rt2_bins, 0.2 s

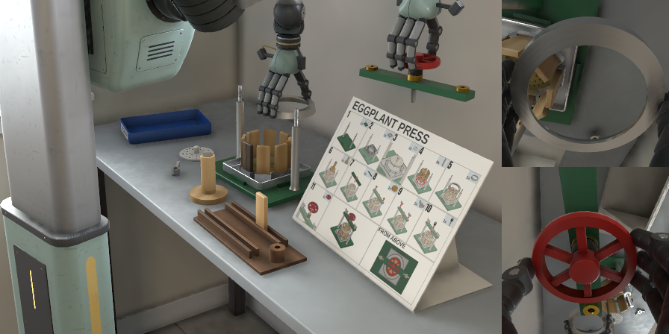R 584 -324 362, 0 0 -100, -100 0 0, 93, tips 0 -57 145, 23 48 146, 0 54 147, -23 50 147. L 602 57 166, -2 0 -100, 100 -2 -2, 126, tips 0 78 144, 23 -69 147, 0 -73 145, -23 -70 147. Base. Camera -766 -1180 780, 65 65 -39, 71 -71 0

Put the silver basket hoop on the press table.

0 128 129 128 128 128 128 96 128 128 128 128 128 128 128 128 128 128 128 128 151 158 128 127 128 140 15 128 128 128 128 128 128 128 128 128 128 128 128 128 128 128
